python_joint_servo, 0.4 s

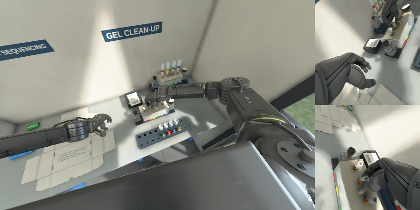R joints 66 36 -98 94 49 -38 30, 518 -65 934, -1 -4 -100, 71 70 -3, 8, tips 12 28 104, 20 49 105, 5 49 105, -8 33 52, -18 33 47. L joints 85 63 -123 129 20 -49 81, 417 195 983, 0 0 -100, -95 30 0, 28, tips 13 -19 105, 20 -60 106, 5 -60 105, -8 -34 55, -18 -33 50. Torso joints 874. Base. Head -14 56. Camera 123 -16 1532, 54 -14 -83, -24 -97 0
right.servo_j([1.159, 0.625, -1.715, 1.644, 0.854, -0.667, 0.526])
right.gripper.move(0.008)
right.move_thumb(0.012, 0.028, 0.104)
right.move_index(0.020, 0.049, 0.105)
right.move_middle(0.005, 0.049, 0.105)
right.move_ring(-0.008, 0.033, 0.052)
right.move_little(-0.018, 0.033, 0.047)
left.servo_j([1.485, 1.101, -2.155, 2.256, 0.349, -0.849, 1.407])
left.gripper.move(0.028)
left.move_thumb(0.013, -0.019, 0.105)
left.move_index(0.020, -0.060, 0.106)
left.move_middle(0.005, -0.060, 0.105)
left.move_ring(-0.008, -0.034, 0.055)
left.move_little(-0.018, -0.033, 0.050)
torso.move(0.874)
base.move(0.000, 0.000, 0.000)
head.move(-0.244, 0.978)

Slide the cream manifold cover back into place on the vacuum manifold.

right.servo_j([1.148, 0.636, -1.707, 1.672, 0.822, -0.685, 0.560])
right.gripper.move(0.000)
right.move_thumb(0.015, 0.046, 0.097)
right.move_index(0.018, 0.039, 0.101)
right.move_middle(0.005, 0.042, 0.102)
right.move_ring(-0.008, 0.033, 0.048)
right.move_little(-0.017, 0.034, 0.043)
left.servo_j([1.484, 1.102, -2.155, 2.258, 0.347, -0.850, 1.408])
left.move_index(0.020, -0.060, 0.105)
